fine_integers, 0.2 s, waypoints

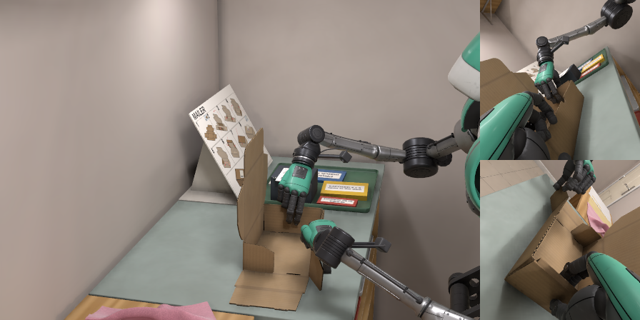R 556 -110 44, 18 7 -98, -3 100 7, 6, tips 16 40 122, 23 60 124, 6 61 124, -10 43 56, -22 42 51. L 443 117 60, 18 -51 -84, -28 80 -54, 26, tips 16 -18 107, 16 -75 108, 6 -43 74, -10 -40 66, -22 -39 60. Base. Camera 232 1517 736, 26 -91 -31, -96 -27 -1
55562,-10997,4428,-308,29568,1011,550,1563,4002,12184,2342,6030,12397,551,6075,12403,-1008,4345,5603,-2163,4192,5111,44350,11722,6033,-4874,28844,-8445,2619,1618,-1823,10657,1616,-7547,10787,641,-4336,7406,-1005,-4036,6588,-2166,-3933,5953,0,0,0

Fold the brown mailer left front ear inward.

55594,-10946,3720,-294,29655,958,29,1974,7025,10521,2063,4599,11784,515,4798,11850,-1025,4324,5649,-2104,4147,5175,46320,13556,6024,-4024,29026,-8939,2642,1614,-1816,10651,1614,-7551,10782,643,-4337,7417,-1007,-4040,6603,-2157,-3865,5943,4,-6,-1
